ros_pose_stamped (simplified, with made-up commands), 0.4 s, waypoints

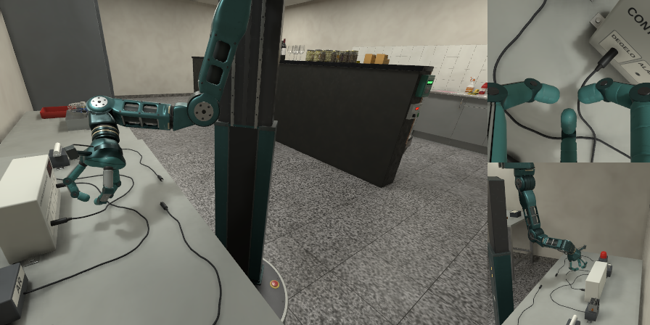R 358 -280 82, 43 -7 -90, -47 -87 -16, 24, tips 0 -20 137, 18 10 136, -17 10 137. Base. Camera 750 168 421, -90 -18 -41, -21 98 5
pose: {position: {x: 0.3579, y: -0.2797, z: 0.0823}, orientation: {x: -0.941, y: 0.256, z: -0.221, w: 0.024}}
gripper: {position: 0.0239}
thumb: {thumb_x: 0.0000, thumb_y: -0.0204, thumb_z: 0.1365}
index: {index_x: 0.0176, index_y: 0.0102, index_z: 0.1364}
middle: {middle_x: -0.0174, middle_y: 0.0100, middle_z: 0.1366}
base: {forward: 0.0000, left: 0.0000, turn_left: 0.000}

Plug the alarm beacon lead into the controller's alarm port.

pose: {position: {x: 0.3294, y: -0.2383, z: 0.0888}, orientation: {x: -0.944, y: 0.326, z: -0.009, w: -0.057}}
gripper: {position: 0.0238}
thumb: {thumb_x: 0.0000, thumb_y: -0.0200, thumb_z: 0.1365}
index: {index_x: 0.0181, index_y: 0.0097, index_z: 0.1363}
middle: {middle_x: -0.0176, middle_y: 0.0100, middle_z: 0.1366}
base: {forward: 0.0002, left: 0.0000, turn_left: 0.000}
